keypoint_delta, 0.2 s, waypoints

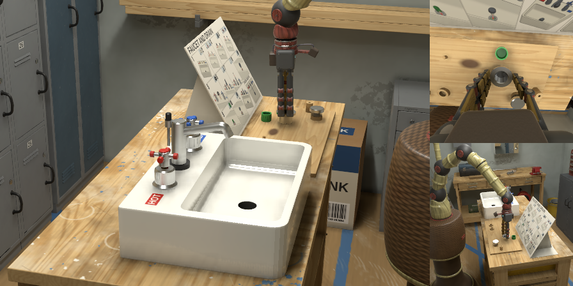R 222 684 2004, 6 100 -1, 14 0 99, 56. Base. Camera 1606, 1 37 93, 100 -2 0

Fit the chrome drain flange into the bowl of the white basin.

R499488497502501507500501492 B500500500
